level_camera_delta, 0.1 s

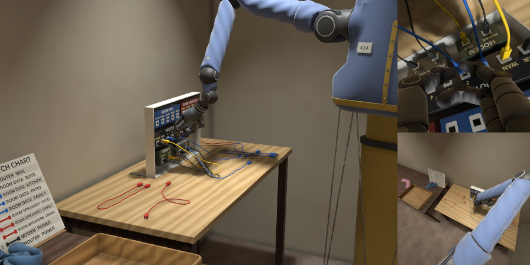R -102 574 2346, -59 76 27, -71 -31 -64, 0, tips 0 -24 168, 15 2 172, -15 -25 119. Base. Camera 1573, 0 23 97, 100 0 0

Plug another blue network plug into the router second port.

R495499502502502499500t500515494i500475483m500500500 B500500500
